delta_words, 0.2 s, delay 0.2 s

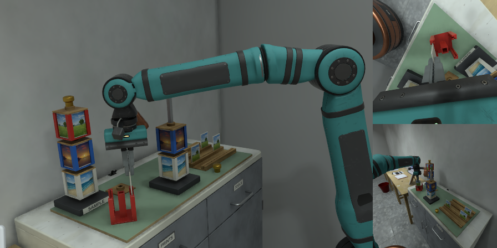R -180 372 930, 0 100 0, -98 0 -21, 1. Camera 520, -1 26 97, 100 6 0

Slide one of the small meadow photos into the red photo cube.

R down 32 close 1
